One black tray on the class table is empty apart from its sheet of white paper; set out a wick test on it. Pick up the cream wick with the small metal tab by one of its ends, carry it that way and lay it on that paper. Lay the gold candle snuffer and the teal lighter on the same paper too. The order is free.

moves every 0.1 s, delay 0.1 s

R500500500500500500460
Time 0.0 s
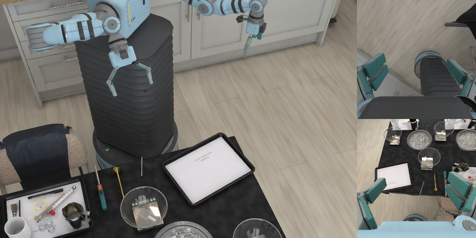C549 R459765514530573439407508463120e383727539 L581815632500600500454500411120e530776658

R504500493499500499460
R510501482498499496460
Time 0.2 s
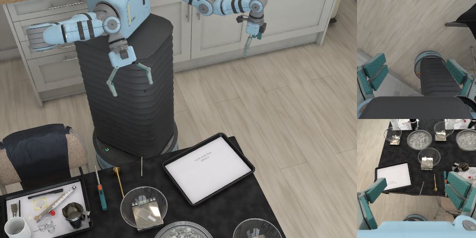C549 R460765514530573439407508463115e383727539 L581815632500600500454500411120e530776658

R515505470497499494460
R517510459496501493460
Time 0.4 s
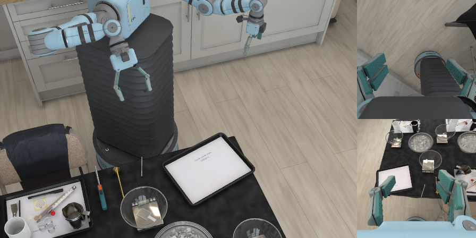C549 R462765509534571438408511462079e384731537 L581815632500600500454500411120e530776658

R516517454496504494467e517557480
R513525454496506495500e518551486
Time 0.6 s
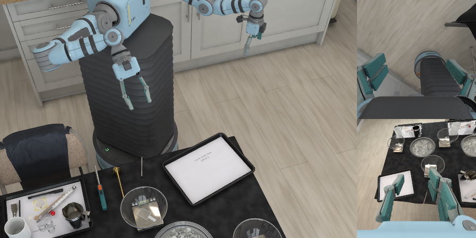C549 R466768500536568436408514463044e387742532 L581815632500600500454500411120e530776658

R508533459497507498500e518551491
R504540464498508500500
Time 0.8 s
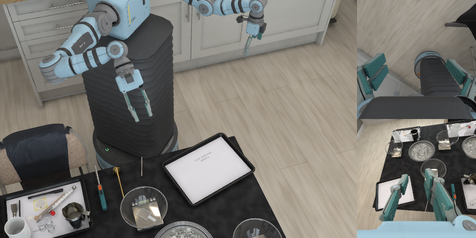C549 R468774490535566434407516466036e390753528 L581815632500600500454500411120e530776658

R501545471500509502500
R499550477501510503500
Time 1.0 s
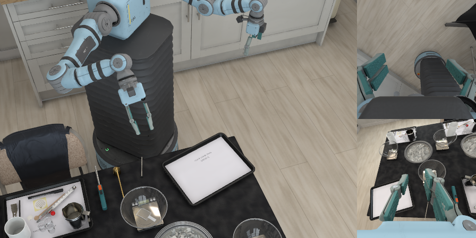C549 R469782483532566432406516471036e395764527 L581814632500600500454500411120e530776658

R497554484502510505500
R496555490503509507500
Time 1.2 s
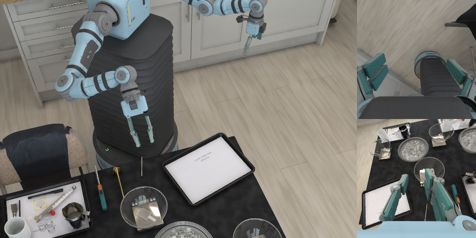C549 R469793478525568431403514478036e399776528 L581815632500600500454500411120e530776658

R496555496504507508500
R495555502504507509500
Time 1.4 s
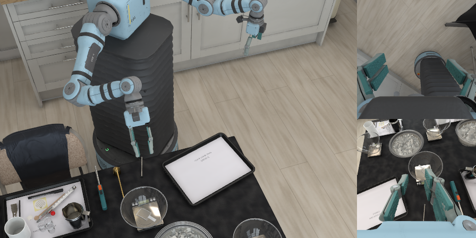C549 R468805476518571432402509484036e404786530 L581815632500600500454500411120e530776658

R494555507505506510500
R494556512506505511500
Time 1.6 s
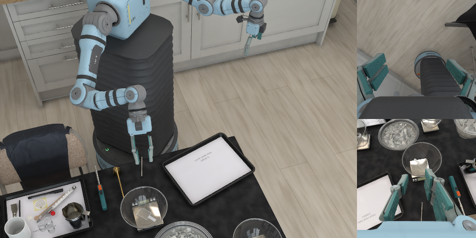C549 R467817477510574434401503489036e408794534 L581815632500600500454500411120e530776658

R495554516506504511500
R496553520506504511500
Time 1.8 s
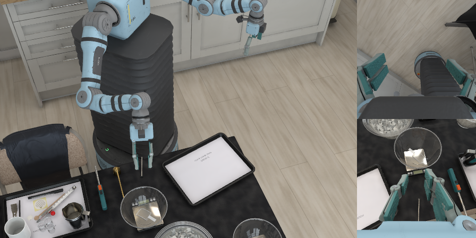C549 R466828479502578437400496492036e412801538 L581815632500600500454500411120e530776658

R496548521506503511500
R496544522506502510500
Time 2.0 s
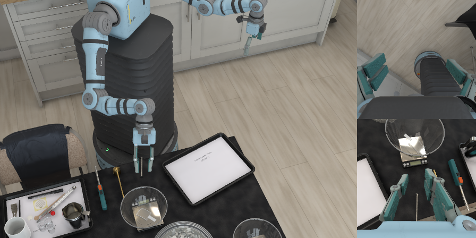C549 R465839483494580441401489494036e416808543 L581815632500600500454500411120e530776658

R497536519505501508500
R498528515503500506500
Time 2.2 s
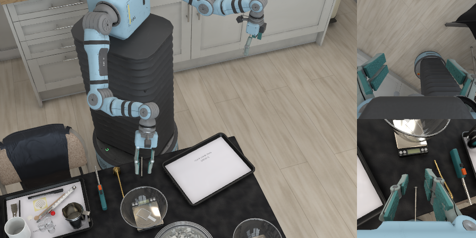C549 R464848488488582444402482494036e420812548 L581815632500600500454500411120e530776658

R499518510502500503500
hold
